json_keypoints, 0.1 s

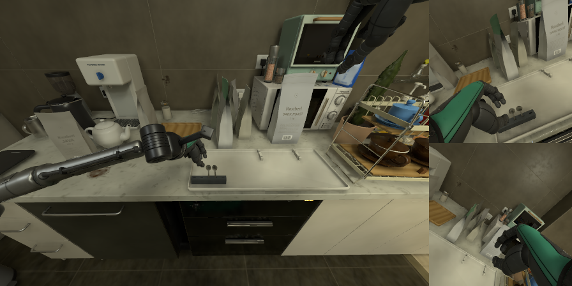R 437 -230 443, 37 0 -93, 93 0 37, 17, tips 15 31 124, 24 63 126, 6 63 126, -10 40 66, -22 39 60. L 501 43 141, 14 -34 -93, -99 -5 -13, 21, tips 15 -29 124, 24 -65 125, 6 -65 125, -10 -40 66, -22 -39 60. Base. Head 0 30. Camera 137 0 473, 81 0 -58, 0 -100 0
{"right": {"points": [392.1, -229.9, 554.2, 420.0, -230.1, 436.1, 454.0, -230.0, 449.8], "thumb": [15.3, 30.9, 124.5], "index": [24.1, 62.5, 125.8], "middle": [6.0, 62.7, 125.5], "ring": [-10.0, 40.1, 65.6], "little": [-21.6, 39.1, 59.6]}, "left": {"points": [483.7, 83.7, 252.2, 480.5, 42.1, 137.9, 520.6, 44.2, 143.2], "thumb": [14.6, -29.0, 124.0], "index": [23.7, -64.5, 125.4], "middle": [6.3, -64.5, 125.1], "ring": [-10.0, -40.2, 66.1], "little": [-21.6, -38.8, 59.7]}, "base": [0.0, 0.0, 0.000], "head": [0.001, 0.519]}

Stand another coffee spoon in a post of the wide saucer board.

{"right": {"points": [392.1, -229.9, 553.8, 419.8, -230.0, 435.6, 454.2, -229.9, 449.5], "thumb": [15.3, 30.8, 124.2], "index": [24.1, 61.7, 125.8], "middle": [6.0, 62.5, 125.5], "ring": [-10.1, 40.0, 65.7], "little": [-21.3, 39.2, 59.6]}, "left": {"points": [487.7, 80.7, 243.0, 483.6, 39.1, 128.7, 523.5, 41.1, 133.6], "thumb": [14.7, -29.0, 124.0], "ring": [-10.1, -40.2, 65.8], "little": [-21.1, -39.3, 59.4]}, "base": [0.0, -0.2, 0.000], "head": [0.002, 0.521]}
